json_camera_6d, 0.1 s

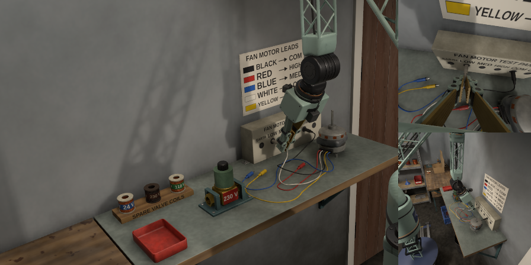R 293 42 1523, -18 68 71, 83 -28 47, 5. Base. Camera 697, -10 -92 -37
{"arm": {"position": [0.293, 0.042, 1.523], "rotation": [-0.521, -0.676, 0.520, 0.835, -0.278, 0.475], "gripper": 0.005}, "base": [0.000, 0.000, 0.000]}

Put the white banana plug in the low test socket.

{"arm": {"position": [0.285, 0.038, 1.535], "rotation": [-0.519, -0.685, 0.512, 0.835, -0.280, 0.473], "gripper": 0.000}, "base": [0.000, 0.000, 0.000]}
